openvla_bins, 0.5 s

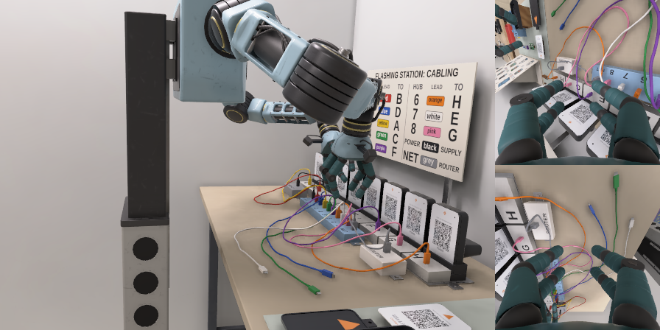R 220 54 947, -8 92 38, -97 0 -22, 39, tips 19 -28 131, 19 27 132, -19 28 131, -19 -28 131. L 269 22 1190, 13 83 -55, -18 56 81, 39, tips 19 27 131, 19 -28 131, -19 -28 132, -19 27 131. Base. Camera 407, 3 -98 -18

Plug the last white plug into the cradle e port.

128 128 129 128 128 128 88 128 128 128 128 128 128 128 128 128 128 128 128 128 128 129 128 128 128 90 128 128 128 128 128 128 128 128 128 128 128 128 125 124 123
